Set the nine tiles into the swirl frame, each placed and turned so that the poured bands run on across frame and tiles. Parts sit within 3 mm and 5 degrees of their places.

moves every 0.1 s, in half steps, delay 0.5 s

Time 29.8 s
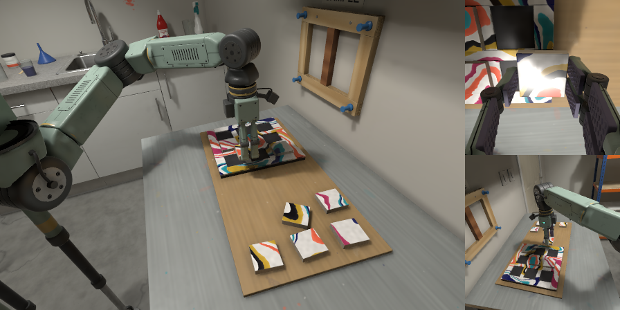C537 R503591383500600500539500408053e419540415

R500504587502414500500
R499506581502422500500
R500508568502436500500
R501510546502456498500
R501508524502476498500
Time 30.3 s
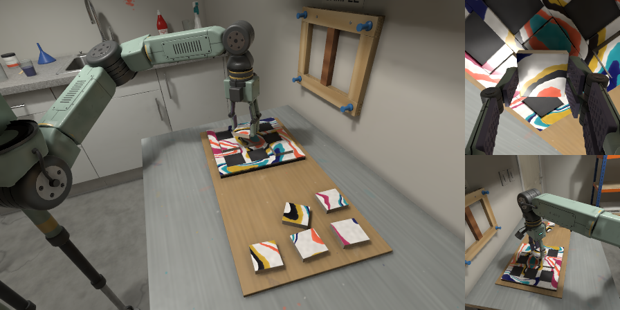C537 R503591409500600500596500471053e414541417

R499504508500490500500
hold
hold
hold
R500510500
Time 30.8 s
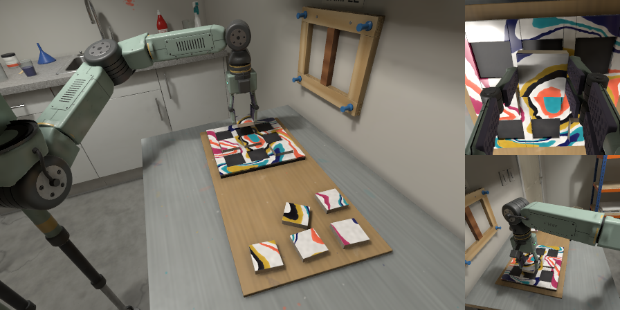C537 R503593425501600500597499523053e413540417

R502522500
R502530500
R502528500
R500524500
R500520500
R500514500
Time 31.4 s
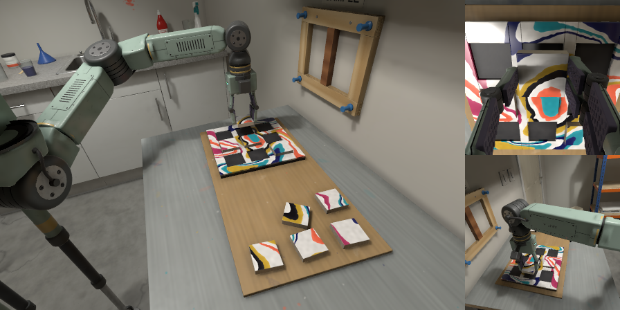C537 R503595425500600500597500524053e413542417

R500510500
hold
hold
R500502500500500500510
R500502500500500500506
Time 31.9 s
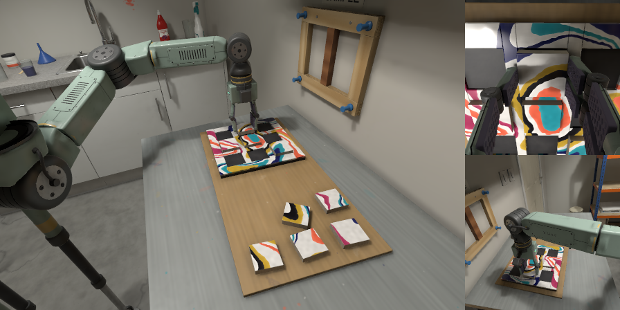C537 R503602425500600500597500524053e413544418

hold
hold
R500496500
R500482498
R503466488500502500500
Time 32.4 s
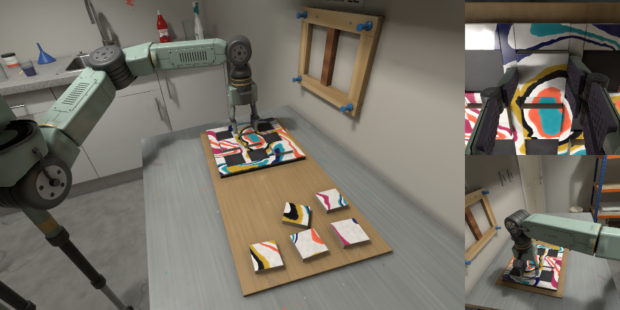C537 R503603425500600500597499524055e413545419

R513466454500508500500
R523476419500514500500
R527486400500518500500
R528492396500520500500
R528496396500518500500e543512491
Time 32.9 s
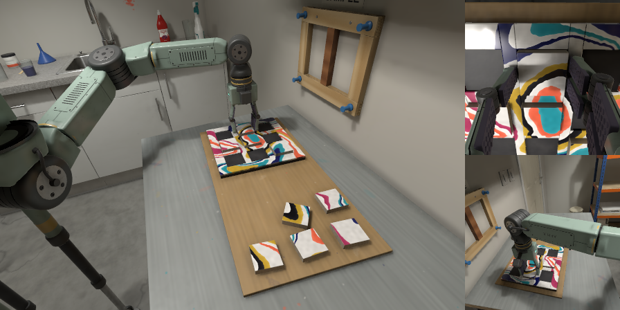C537 R503600424500600500597500524059e413543418

R529498398500518500500e549526492
R529498398498518500500e552516484
R529498398498518500500e554502476
R528500396500520500500e557496469
R529502398500518500500e557498467
